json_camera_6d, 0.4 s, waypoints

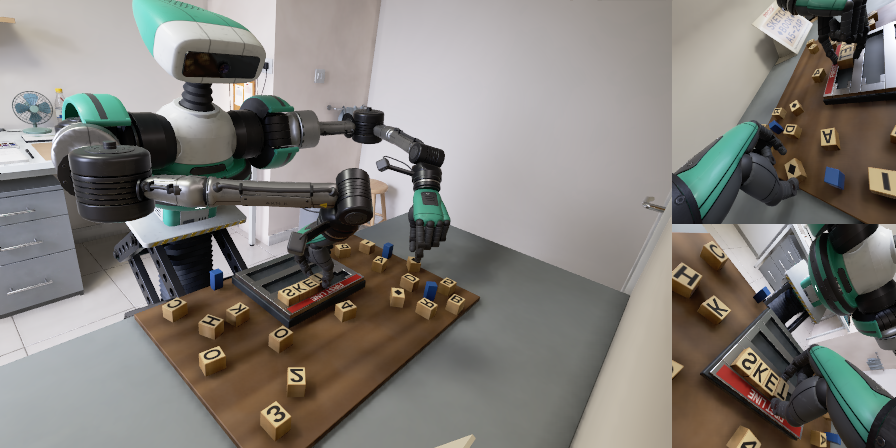R -34 99 693, 14 82 55, -73 -29 62, 14, tips 15 26 124, 15 66 125, 7 45 62, -10 42 56, -22 42 51. L 175 61 830, -10 94 33, -2 -34 94, 23, tips 15 -20 124, 15 -74 125, 6 -43 74, -10 -40 66, -22 -40 59. Base. Camera 429, 10 -91 -41
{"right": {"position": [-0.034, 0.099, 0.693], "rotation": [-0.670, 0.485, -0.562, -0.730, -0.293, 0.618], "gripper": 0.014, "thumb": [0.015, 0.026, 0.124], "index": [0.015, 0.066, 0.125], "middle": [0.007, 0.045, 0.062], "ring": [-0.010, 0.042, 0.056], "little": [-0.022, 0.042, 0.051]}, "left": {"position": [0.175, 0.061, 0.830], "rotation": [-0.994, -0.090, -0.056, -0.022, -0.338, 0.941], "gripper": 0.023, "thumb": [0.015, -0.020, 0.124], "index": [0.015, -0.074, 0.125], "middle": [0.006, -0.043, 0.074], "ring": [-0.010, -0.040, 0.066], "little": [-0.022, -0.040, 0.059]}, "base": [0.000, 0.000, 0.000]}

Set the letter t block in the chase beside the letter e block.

{"right": {"position": [-0.034, 0.102, 0.693], "rotation": [-0.683, 0.479, -0.552, -0.725, -0.350, 0.593], "gripper": 0.019, "thumb": [0.015, 0.023, 0.124], "index": [0.015, 0.069, 0.125], "middle": [0.007, 0.045, 0.062], "ring": [-0.010, 0.041, 0.056], "little": [-0.022, 0.042, 0.051]}, "left": {"position": [0.175, 0.061, 0.829], "rotation": [-0.995, -0.086, -0.056, -0.023, -0.338, 0.941], "gripper": 0.023, "thumb": [0.015, -0.020, 0.124], "index": [0.014, -0.073, 0.125], "middle": [0.006, -0.044, 0.074], "ring": [-0.010, -0.040, 0.066], "little": [-0.022, -0.040, 0.059]}, "base": [0.000, 0.000, 0.000]}
